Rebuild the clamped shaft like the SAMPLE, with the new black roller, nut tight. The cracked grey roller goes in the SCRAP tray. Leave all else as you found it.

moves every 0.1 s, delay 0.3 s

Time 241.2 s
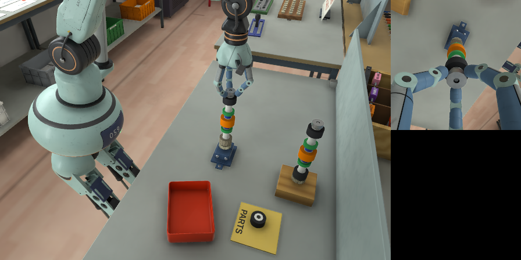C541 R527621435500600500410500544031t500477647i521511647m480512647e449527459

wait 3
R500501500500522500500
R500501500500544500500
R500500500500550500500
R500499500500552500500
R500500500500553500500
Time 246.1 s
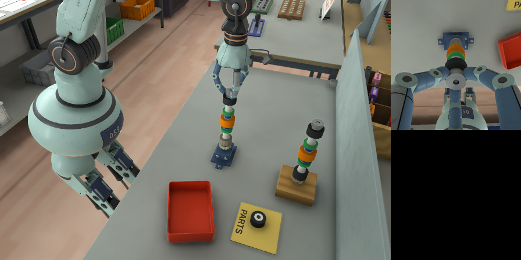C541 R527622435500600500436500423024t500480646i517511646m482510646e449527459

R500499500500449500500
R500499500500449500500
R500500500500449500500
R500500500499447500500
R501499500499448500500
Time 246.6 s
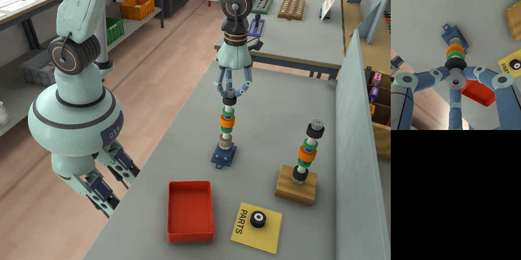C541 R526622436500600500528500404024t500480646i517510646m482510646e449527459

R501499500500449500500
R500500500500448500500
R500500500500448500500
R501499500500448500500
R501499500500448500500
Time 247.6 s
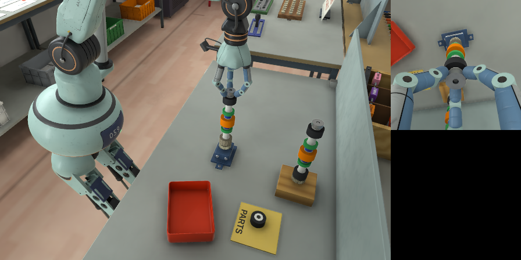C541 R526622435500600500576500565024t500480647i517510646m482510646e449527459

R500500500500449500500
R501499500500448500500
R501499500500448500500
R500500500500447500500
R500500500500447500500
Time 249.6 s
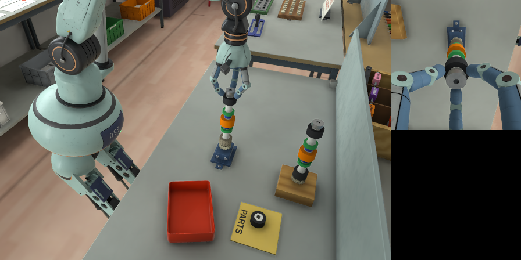C541 R527621435500600500453500588035t500474647i522512647m478513647e449527459

R500500500501552500500
R500500500500552500500
R500500500500551500500
R500500500501552500500
R500500500501553500500
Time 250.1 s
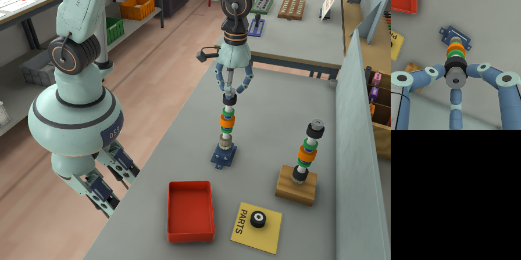C541 R526621435500600500548500588035t500474647i522512647m478513647e449527459

R500500500500552500500
R500500500500552500500
R500500500500552500500
R500500500501552500500
R500500500501551500500
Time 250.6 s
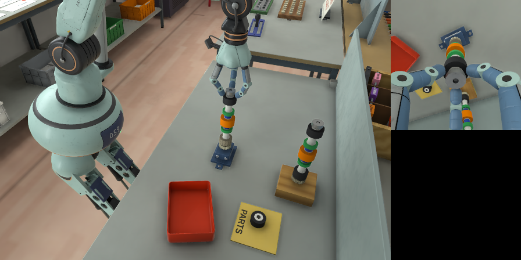C541 R526621435500600500600500508035t500474647i522512647m478513647e449527459

R500500500500553500500
R500500500500552500500
R500499500500551500500
R500499500500551500500
R500500500500552500500
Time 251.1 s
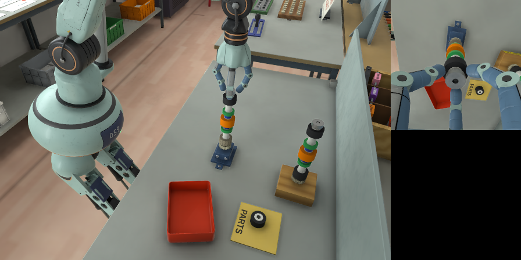C541 R527621435500600500553500415035t500474647i522512647m478513647e449527459

R500500500500551499500
R500500500500553499500
R500500500501552500500
R500500500501552500500
R500500500500552500500
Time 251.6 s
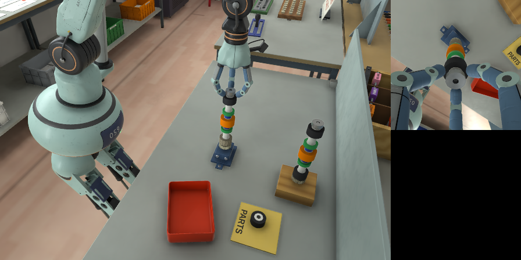C541 R527621435500600500468500405035t500474647i522512647m478513647e449527459

R500500500500553500500
R500500500500552500500
R500500500500549500500t500505500i495498500m504497500
R500500500500531500500
R500500500500513500500t500505500i495497500m504497500
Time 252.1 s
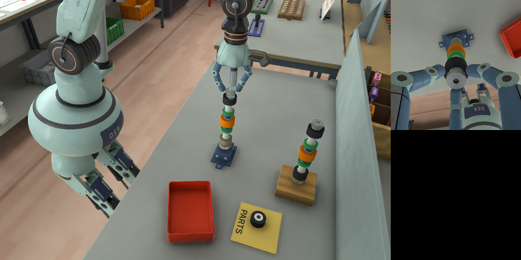C541 R527621435500600500403500475035t500474647i522512647m478513647e449527459

Rt500505500i495497500m505497500
R500500500500501500500t500503500i499500500m501500500
Rt500503498i494497497m505497497
Rt500504497i493496496m506496496
R500500500500496500500t500504498
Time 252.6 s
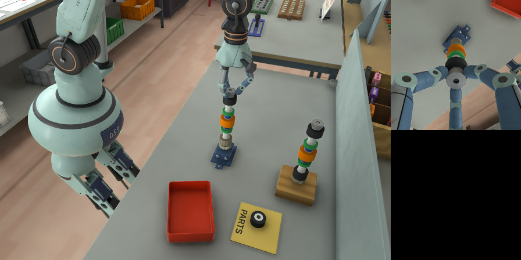C541 R527621435500600500401500515026t500480647i519511648m481511648e449527459

R500499500500478500500m506497498
R500499500500458500500
R500499500500449500500
R500500500500448500500
R500500500500448500500
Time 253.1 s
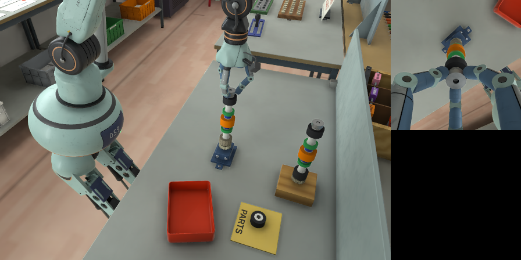C541 R526621435500600500402500482025t500480647i518510647m481510647e449527459

R500499500500448500500
R500499500500448500500
R500500500500448500500
R500500500499448500500
R500499500499448500500
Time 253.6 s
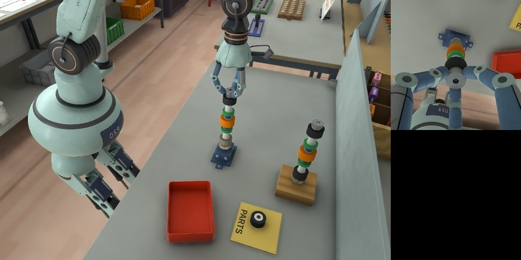C541 R527621435500600500461500408025t500480647i518510647m481510647e449527459

R500499500500447500500
R500500500500448500500
R500500500500449500500
R500499500500448500500
R501499500500448500500
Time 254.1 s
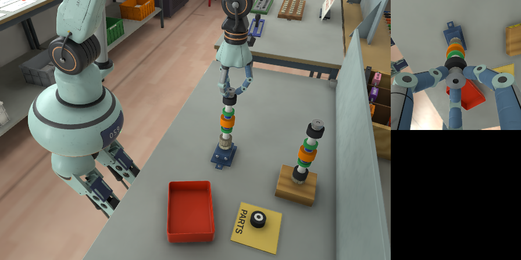C541 R526621436500600500556500417025t500480647i518510647m481510647e449527459

R501499500500448500500
R500500500500448500500
R500500500499448500500i495497498m507499497
R501499500499448500500
R501499500500447500500
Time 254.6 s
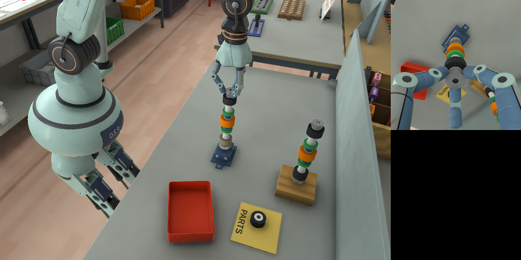C541 R526621435500600500599500510025t500479647i518510647m482510647e449527459

R500500500500449500500
R500500500500448500500
R501499500500447500500t500505498m505498498
R501499500500448500500
R500500500499448500500
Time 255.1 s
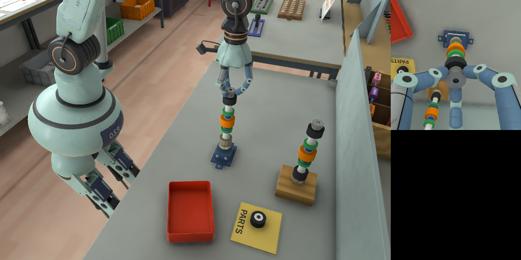C541 R526621435500600500554500584025t500479647i518510647m482510646e449527459

R500500500499448500500
R500499500500448500500
R500499500500448500500
R500499500500448500500
R500499501500452500500i493497497m505496498
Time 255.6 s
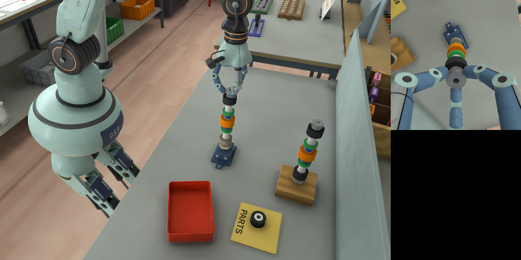C541 R526621435500600500450500587025t500480646i518510647m482511646e449527459

R500499500500468500500
R500498500500486500500
hold
hold
R500499501500500499500t500503499i496497498m505498498
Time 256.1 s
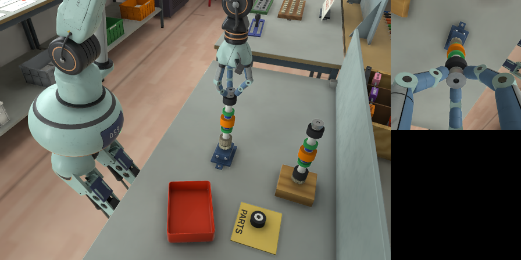C541 R526621435500600500410500544025t500480646i518511647m481510647e449527459

R500499501500503499500t500501499i499499499m502499499
R500499500500522500500t500499500i501501500m499500500
R500500500500542500500t500497500i502502500m497501500
R500500500500550500500t500495500i503503500m495502500
R500500500501552500500i503502500
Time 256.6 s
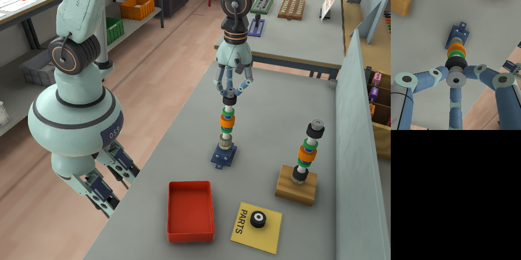C541 R527621435500600500417500556027t500479646i519511647m482511647e448527459

R500500500501552500500
R500501500500552500500m499501500
R500500500500553500500
R500500500501551500500m501500500
R500500500501552500500
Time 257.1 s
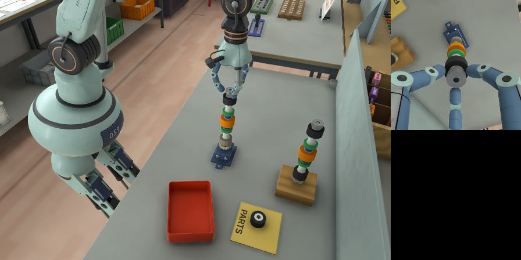C541 R527621435500600500501500600036t500474646i522513647m477513647e448526459

R500500500500551500500
R500500500500552500500
R500500500501551500500
R500500500501551500500
R500500500501552500500
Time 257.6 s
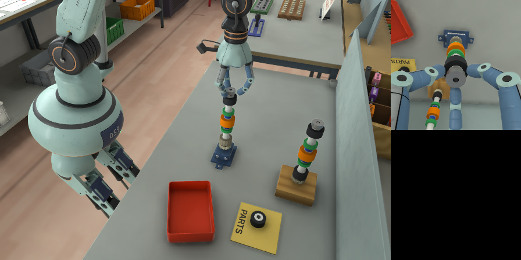C541 R527621435500600500584500554036t500474646i522513647m478513647e448526459

R500500500500552500500
R500501500500553500500
R500501500501552500500
R500500500501551500500
R500500500500551500500
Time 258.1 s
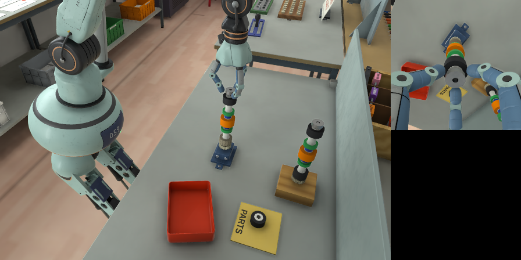C541 R527621435500600500587500451036t500474646i522513647m478513647e449527459

R500500500500552500500
R500500500500552500500
R500500500500553500500
R500500500500553500500
R500500500500552500500
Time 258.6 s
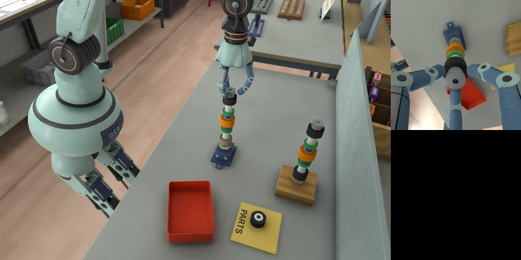C541 R527621435500600500518500402036t500474646i522513647m478513647e449527459

R500500500500552499500
R500500500500553499500
R500500500501551500500
R500500500501551500500
R500500500500552500500
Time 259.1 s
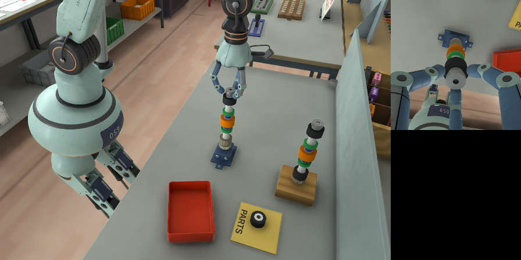C541 R527621435500600500427500432036t500474646i522513647m478513647e448527459

R500500500500549500500t500505500i495497500m505497500
R500500500500531500500
R500500500500513500500i495497500m505497500
R500500500500504500500t500505500i494496499m505497499
Rt500505500i499499499m501500499
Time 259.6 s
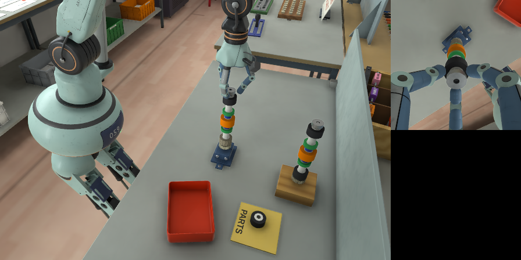C541 R527621435500600500401500510029t500478646i520512647m480511647e449527459

Rt500501500i497498499m503499499
Rt500503498i493496497m507496497
R500500500500496500500t500503498i492495497m508495497
R500500500500478500500i492496497
R500500500500459500500i493496497
R500500500500450500500t500504498m507497497
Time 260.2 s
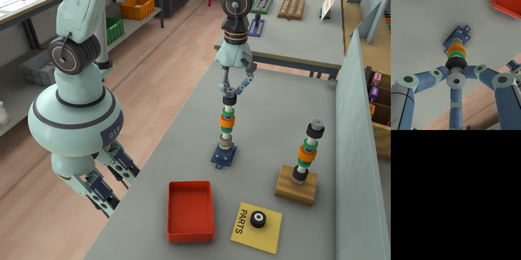C541 R527621435500600500401500513025t500480647i518510647m482511647e449527459

R500500500500448500500
R500500500499448500500
R500500500499449500500
R500499500500447500500
R500500500500447500500
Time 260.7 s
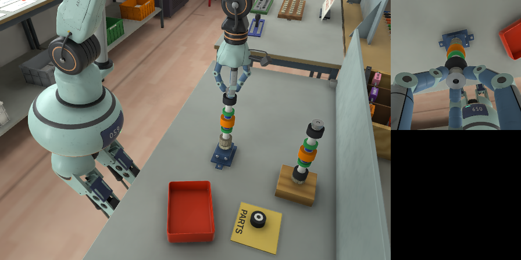C541 R526621435500600500422500438024t500480646i517510647m482510647e449527459

R500500500500449500500
R500499500500448500500
R500500500500449500500
R500500500499448500500
R500499500499447500500
